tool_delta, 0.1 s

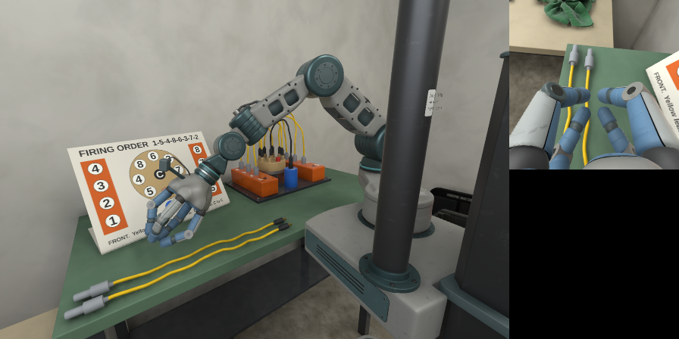R -232 274 459, -63 68 -39, -5 47 88, 22, tips 0 -21 158, 20 0 157, 0 21 158, -21 0 158. Base. Camera 355, -1 27 96, 100 5 0

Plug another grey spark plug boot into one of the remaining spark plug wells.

R508481539503501509499t500499500i500500500m500500500r500500500 B500500500
